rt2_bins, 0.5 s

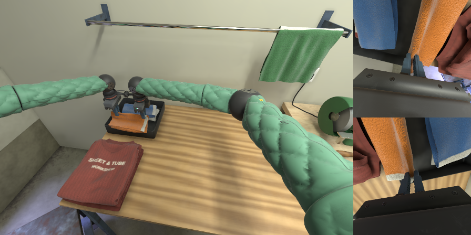R 859 195 915, 7 -1 -100, 99 -14 7, 11. L 885 357 913, 7 -1 -100, -99 14 -7, 8. Base. Head 0 41. Camera 152 6 1532, 75 0 -66, 0 -100 0

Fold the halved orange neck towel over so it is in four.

0 168 122 102 128 124 128 237 165 122 102 129 124 127 243 128 128 128 128 128
